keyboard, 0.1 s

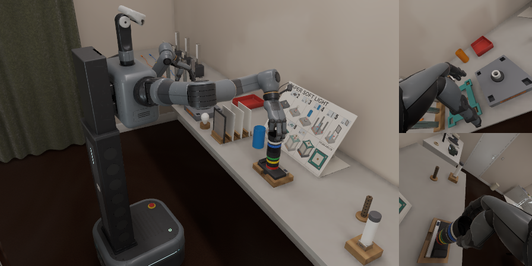R 308 694 1165, 0 100 1, 13 1 -99, 50, tips 13 12 123, 26 77 125, 6 79 125, -14 42 56. L -84 732 1813, 0 100 0, -84 0 -54, 96, tips 17 13 122, 29 -106 123, 6 -107 125, -18 -107 121. Base. Camera 902, 0 51 86, 100 0 0

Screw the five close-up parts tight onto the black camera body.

R> d1 e4 x15 thumb 1 0 0 index 0 1 0 middle 0 1 -1
